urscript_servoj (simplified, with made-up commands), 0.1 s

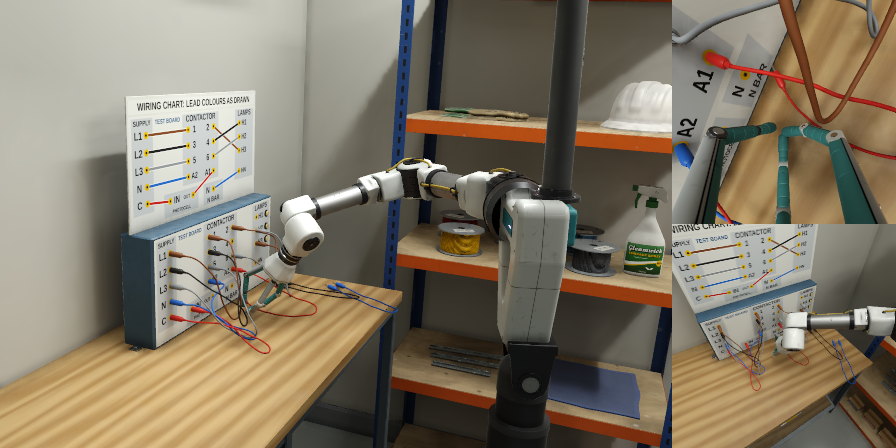R joints 89 63 -102 95 -126 59 67, 658 -399 866, 53 -21 -82, -77 29 -57, 7, tips 0 -20 199, 4 0 197, -5 2 198. Torso joints 360. Base. Camera 269 1229 1525, 10 -97 -24, -99 -11 5
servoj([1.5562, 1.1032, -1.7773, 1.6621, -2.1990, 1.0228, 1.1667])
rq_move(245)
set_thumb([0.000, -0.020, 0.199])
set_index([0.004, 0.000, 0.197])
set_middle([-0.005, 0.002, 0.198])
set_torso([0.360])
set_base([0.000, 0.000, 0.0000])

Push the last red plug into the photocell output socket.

servoj([1.5555, 1.1089, -1.7769, 1.6653, -2.1894, 1.0054, 1.1376])
rq_move(255)
set_thumb([0.000, -0.020, 0.200])
set_index([0.000, -0.001, 0.195])
set_middle([0.000, 0.001, 0.196])
set_base([0.000, 0.000, 0.0001])
